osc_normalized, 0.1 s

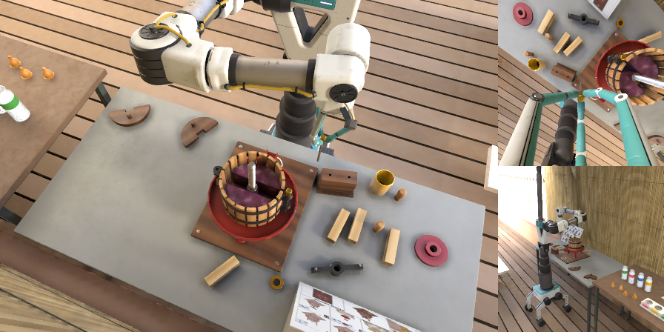R 328 123 325, -1 1 -100, 9 -100 -1, 11, tips 0 -11 199, 10 5 199, -12 7 199. Base. Camera 855 126 1091, -45 -18 -88, -33 94 -2

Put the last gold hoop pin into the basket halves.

[0.068, -0.138, 0.065, 0.000, 0.001, -0.185, 1.00, 0.000, 0.000, 0.000, 0.000, 0.000, 0.000, 0.000, 0.000, 0.000, 0.000, 0.000, 0.000]
